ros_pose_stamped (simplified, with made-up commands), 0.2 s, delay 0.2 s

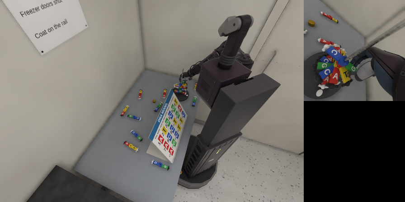R 439 -67 901, 2 -4 -100, 89 46 0, 20, tips 12 23 105, 20 56 105, 6 55 106, -9 36 47, -18 35 43. Base. Camera -347 514 1752, 62 -22 -76, -38 -92 -5
pose: {position: {x: 0.4391, y: -0.0673, z: 0.9007}, orientation: {x: 0.517, y: 0.856, z: -0.009, w: 0.019}}
gripper: {position: 0.0199}
thumb: {thumb_x: 0.0124, thumb_y: 0.0230, thumb_z: 0.1046}
index: {index_x: 0.0199, index_y: 0.0556, index_z: 0.1050}
middle: {middle_x: 0.0057, middle_y: 0.0555, middle_z: 0.1056}
ring: {ring_x: -0.0089, ring_y: 0.0357, ring_z: 0.0472}
little: {little_x: -0.0184, little_y: 0.0347, little_z: 0.0425}
base: {forward: 0.0000, left: 0.0000, turn_left: 0.000}

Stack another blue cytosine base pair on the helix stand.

pose: {position: {x: 0.4399, y: -0.0673, z: 0.9023}, orientation: {x: 0.517, y: 0.856, z: -0.009, w: 0.019}}
gripper: {position: 0.0310}
thumb: {thumb_x: 0.0124, thumb_y: 0.0170, thumb_z: 0.1046}
index: {index_x: 0.0200, index_y: 0.0609, index_z: 0.1050}
middle: {middle_x: 0.0057, middle_y: 0.0615, middle_z: 0.1056}
ring: {ring_x: -0.0089, ring_y: 0.0347, ring_z: 0.0514}
little: {little_x: -0.0186, little_y: 0.0334, little_z: 0.0470}
base: {forward: 0.0001, left: 0.0000, turn_left: 0.000}
